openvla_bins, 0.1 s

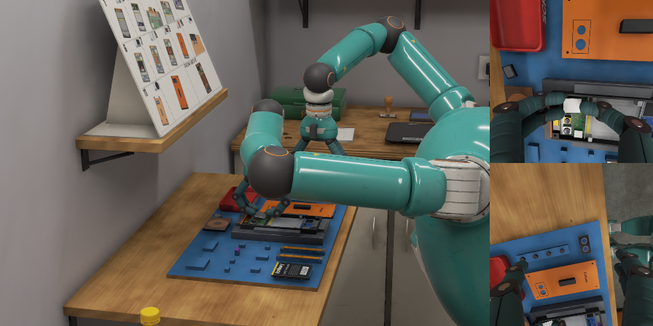R 175 27 1944, 2 95 31, 91 10 -39, 126, tips 0 -75 146, 12 74 147, -12 74 147. L 35 116 1820, -6 93 37, 97 15 -22, 19, tips 0 19 130, 12 -16 131, -12 -16 130. Base. Camera 1602, -2 -95 -30

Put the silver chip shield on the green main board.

128 128 128 128 128 128 255 128 128 128 128 128 128 128 128 128 128 128 128 128 128 128 42 128 130 128 128 127 128 128 126 128 128 128 128
